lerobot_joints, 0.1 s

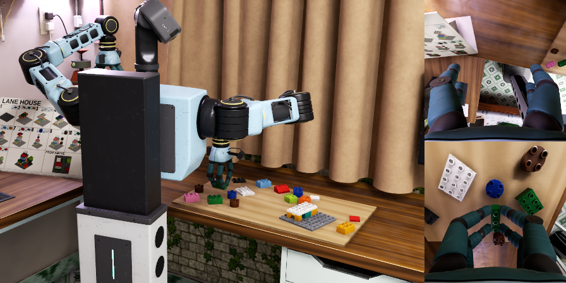R joints 91 33 -107 107 -95 74 85, 424 -92 806, 0 0 -100, -98 19 0, 9, tips 19 -12 130, 19 14 131, -19 12 131, -19 -13 130. L joints 126 62 -99 91 107 -112 120, 453 351 1105, 0 0 -100, 0 -100 0, 112, tips 19 66 131, 19 -66 131, -19 -66 131, -19 66 131. Torso joints 631. Base. Camera -1283 -651 1453, 91 32 -27, 33 -94 1
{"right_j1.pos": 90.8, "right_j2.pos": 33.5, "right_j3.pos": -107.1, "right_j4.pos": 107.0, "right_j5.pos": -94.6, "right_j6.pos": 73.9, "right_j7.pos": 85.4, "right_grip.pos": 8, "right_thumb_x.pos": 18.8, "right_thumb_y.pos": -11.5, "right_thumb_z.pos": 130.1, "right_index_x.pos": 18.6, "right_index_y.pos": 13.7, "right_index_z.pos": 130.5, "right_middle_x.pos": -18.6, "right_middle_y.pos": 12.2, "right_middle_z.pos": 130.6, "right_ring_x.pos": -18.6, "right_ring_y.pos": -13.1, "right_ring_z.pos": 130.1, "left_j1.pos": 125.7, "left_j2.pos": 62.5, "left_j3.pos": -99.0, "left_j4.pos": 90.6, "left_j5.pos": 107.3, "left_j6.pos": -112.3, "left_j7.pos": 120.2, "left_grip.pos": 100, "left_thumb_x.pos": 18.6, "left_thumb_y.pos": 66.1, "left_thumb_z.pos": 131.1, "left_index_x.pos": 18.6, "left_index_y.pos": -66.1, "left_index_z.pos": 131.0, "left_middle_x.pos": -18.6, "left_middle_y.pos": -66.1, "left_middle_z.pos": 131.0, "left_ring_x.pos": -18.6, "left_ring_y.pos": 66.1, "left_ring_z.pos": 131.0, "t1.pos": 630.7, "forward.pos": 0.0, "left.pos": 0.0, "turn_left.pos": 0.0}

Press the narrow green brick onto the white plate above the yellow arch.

{"right_j1.pos": 95.8, "right_j2.pos": 47.5, "right_j3.pos": -106.4, "right_j4.pos": 119.1, "right_j5.pos": -92.8, "right_j6.pos": 77.6, "right_j7.pos": 85.6, "right_grip.pos": 0, "right_thumb_x.pos": 18.8, "right_thumb_y.pos": 8.4, "right_thumb_z.pos": 119.7, "right_index_x.pos": 18.6, "right_index_y.pos": -17.7, "right_index_z.pos": 111.1, "right_middle_x.pos": -18.6, "right_middle_y.pos": -18.2, "right_middle_z.pos": 111.1, "right_ring_x.pos": -18.6, "right_ring_y.pos": 17.4, "right_ring_z.pos": 111.6, "left_j1.pos": 125.8, "left_j2.pos": 62.5, "left_j3.pos": -99.0, "left_j4.pos": 90.7, "left_j5.pos": 107.3, "left_j6.pos": -112.4, "left_j7.pos": 120.3, "left_grip.pos": 100, "left_thumb_x.pos": 18.6, "left_thumb_y.pos": 66.1, "left_thumb_z.pos": 131.1, "left_index_x.pos": 18.6, "left_index_y.pos": -66.1, "left_index_z.pos": 131.0, "left_middle_x.pos": -18.6, "left_middle_y.pos": -66.1, "left_middle_z.pos": 131.0, "left_ring_x.pos": -18.6, "left_ring_y.pos": 66.1, "left_ring_z.pos": 131.0, "t1.pos": 630.7, "forward.pos": -0.1, "left.pos": -0.1, "turn_left.pos": 0.0}
